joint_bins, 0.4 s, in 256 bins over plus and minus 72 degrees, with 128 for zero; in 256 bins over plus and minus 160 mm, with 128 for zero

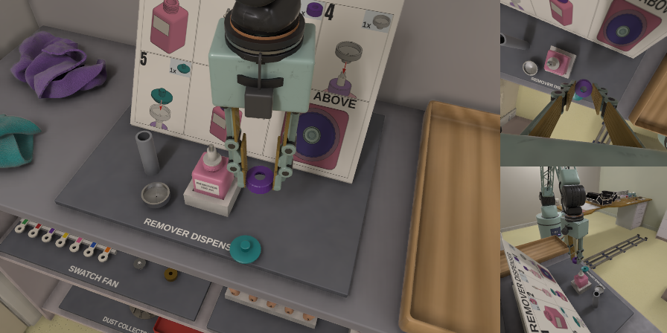R joints 13 42 93 0 45 -115, 836 -183 154, -1 0 -100, -98 -21 1, 43. Torso joints 227. Camera 719 225 668, 20 -61 -76, -95 -32 1

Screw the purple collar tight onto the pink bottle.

129 133 106 128 145 77 51 128
